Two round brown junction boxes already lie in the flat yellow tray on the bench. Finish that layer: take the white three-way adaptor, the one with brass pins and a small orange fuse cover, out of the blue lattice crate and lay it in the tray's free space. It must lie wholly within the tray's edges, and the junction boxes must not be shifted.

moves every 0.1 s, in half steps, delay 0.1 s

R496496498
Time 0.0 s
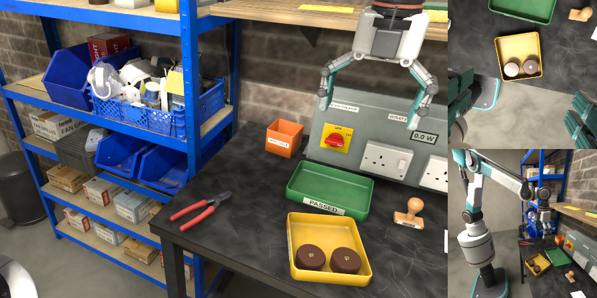C532 R558556366500600500589500454120e460448314

R483498508501500498500
R463500523503502497495
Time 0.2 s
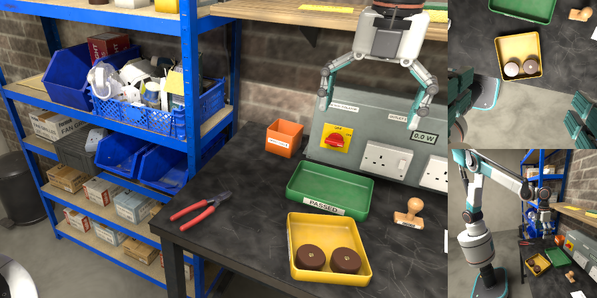C532 R558556366500600500589500454120e460448314

R439502538506504496500
R422506550509504495497
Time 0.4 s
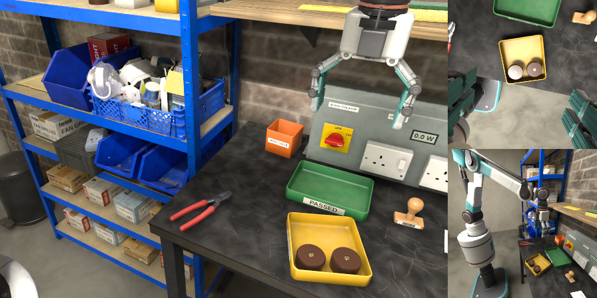C532 R555556369501600501588500453115e458447314

R411508556509504495500
R410506558509504495500
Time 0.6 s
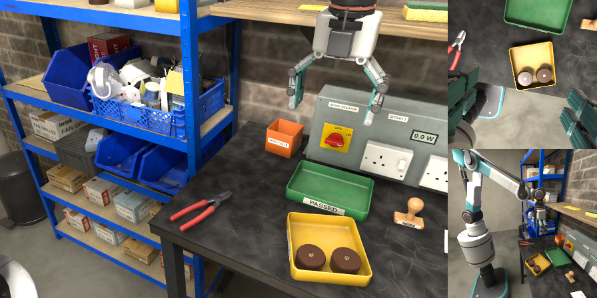C532 R544557376503600505587499451112e453445314

R409506559511504496497
R409506559511504496494
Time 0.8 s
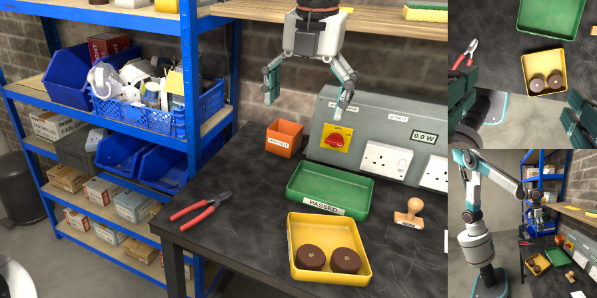C532 R534558383506600508586499450110e447443313

R410506558511504496500
R412506558511504496500
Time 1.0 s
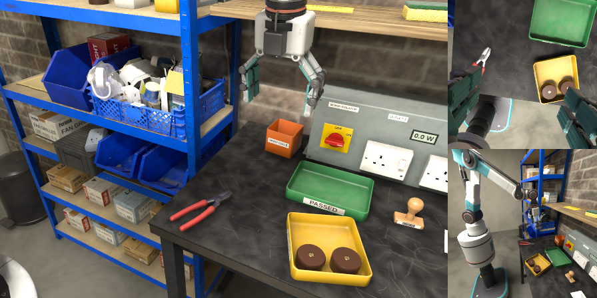C532 R524559389508599511586499448106e443441313

R412506558511504496497
R412508557509504495494
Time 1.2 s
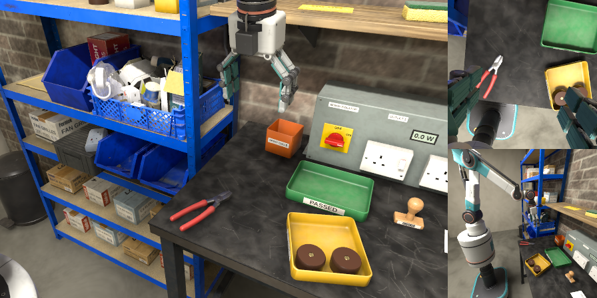C532 R514560396510598515585499447104e439440312

R412508557509504495500
R412508558511504496500
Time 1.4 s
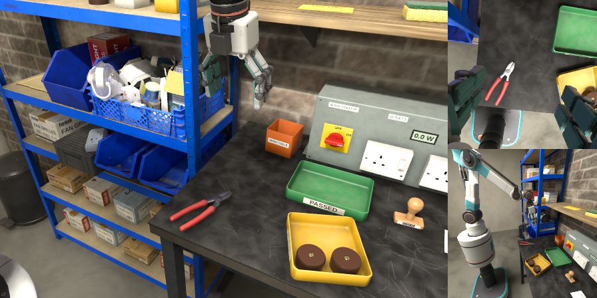C532 R505562403513598517584499445100e435440312

R412506558511504496500
R412506557511504494495
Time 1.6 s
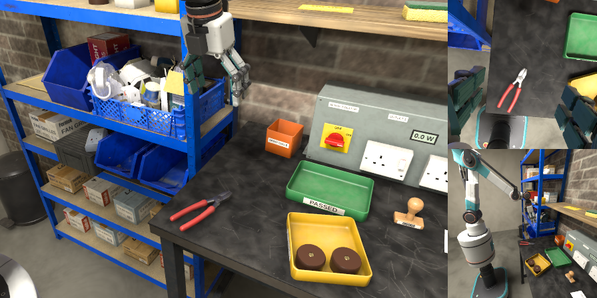C532 R497562408514597520583499444100e432440313

R412506557510504493500
R412506557509504495497
